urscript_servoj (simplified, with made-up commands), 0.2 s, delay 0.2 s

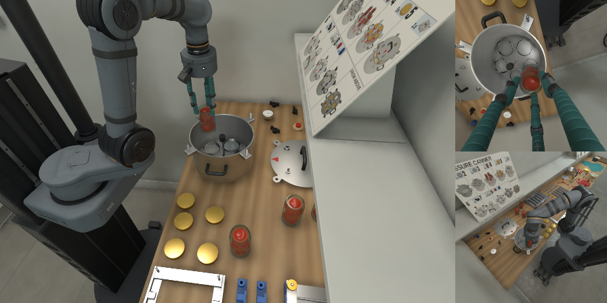R joints -34 -41 8 106 -22 78 -74, 269 376 210, 0 -1 -100, -80 -59 0, 50. Torso joints 712. Base. Camera 597 -248 712, -27 65 -72, 94 34 -4
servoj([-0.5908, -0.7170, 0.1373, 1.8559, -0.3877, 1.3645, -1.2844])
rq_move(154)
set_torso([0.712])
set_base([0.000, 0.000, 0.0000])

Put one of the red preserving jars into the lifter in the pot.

servoj([-0.5722, -0.7362, 0.2399, 2.0381, -0.2713, 1.0176, -1.1641])
rq_move(175)
set_base([0.000, 0.000, -0.0003])
